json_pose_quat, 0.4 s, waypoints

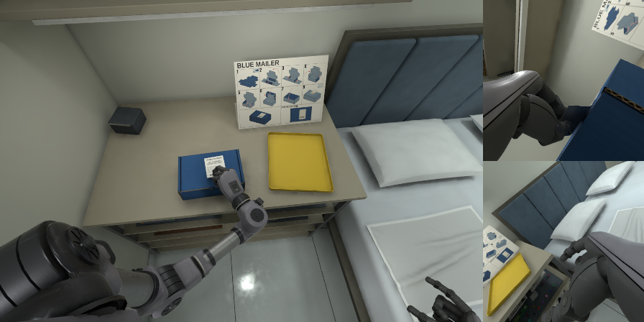R 541 -245 972, 3 91 -41, 98 -11 -18, 57, tips 15 -3 124, 25 95 126, 5 43 74, -11 40 66, -27 37 60. L 391 400 902, -17 85 -50, -35 -53 -78, 0, tips 15 -38 123, 21 -49 125, 5 -49 123, -12 -43 55, -28 -40 51. Base. Head 49 57. Camera 206 52 1589, 36 41 -84, 75 -66 0
{"right": {"position": [0.541, -0.245, 0.972], "rotation": [0.413, -0.657, -0.525, -0.350], "gripper": 0.057, "thumb": [0.015, -0.003, 0.124], "index": [0.025, 0.095, 0.126], "middle": [0.005, 0.043, 0.074], "ring": [-0.011, 0.040, 0.066], "little": [-0.027, 0.037, 0.060]}, "left": {"position": [0.391, 0.400, 0.902], "rotation": [0.473, -0.859, 0.115, 0.160], "gripper": 0.000, "thumb": [0.015, -0.038, 0.123], "index": [0.021, -0.049, 0.125], "middle": [0.005, -0.049, 0.123], "ring": [-0.012, -0.043, 0.055], "little": [-0.028, -0.040, 0.051]}, "base": [0.000, 0.000, 0.000], "head": [0.849, 0.999]}

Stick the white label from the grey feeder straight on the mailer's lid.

{"right": {"position": [0.541, -0.244, 0.971], "gripper": 0.056, "index": [0.025, 0.094, 0.126], "little": [-0.027, 0.037, 0.059]}, "left": {"position": [0.392, 0.401, 0.900], "rotation": [0.398, -0.884, 0.151, 0.195], "thumb": [0.015, -0.037, 0.123], "index": [0.021, -0.050, 0.125], "middle": [0.005, -0.050, 0.123], "little": [-0.027, -0.040, 0.051]}, "head": [0.846, 1.000]}
